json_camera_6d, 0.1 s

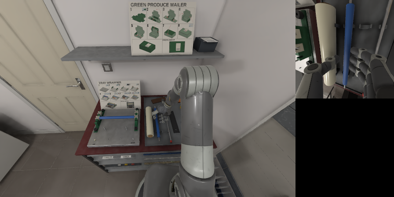R 92 176 887, -34 69 64, 94 22 27, 30, tips 0 -28 176, 30 25 178, 0 26 178, -30 26 178. Base. Camera 816, 0 -72 -69
{"arm": {"position": [0.092, 0.176, 0.887], "rotation": [-0.042, -0.694, 0.719, 0.939, 0.217, 0.265], "gripper": 0.030, "thumb": [0.000, -0.028, 0.176], "index": [0.030, 0.025, 0.178], "middle": [0.000, 0.026, 0.178], "ring": [-0.030, 0.026, 0.178]}, "base": [0.000, 0.000, 0.000]}

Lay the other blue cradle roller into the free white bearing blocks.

{"arm": {"position": [0.091, 0.178, 0.888], "rotation": [-0.043, -0.694, 0.719, 0.939, 0.217, 0.266], "gripper": 0.031, "thumb": [0.000, -0.028, 0.176], "index": [0.030, 0.026, 0.178], "middle": [0.000, 0.026, 0.179], "ring": [-0.030, 0.027, 0.178]}, "base": [0.000, 0.000, 0.000]}
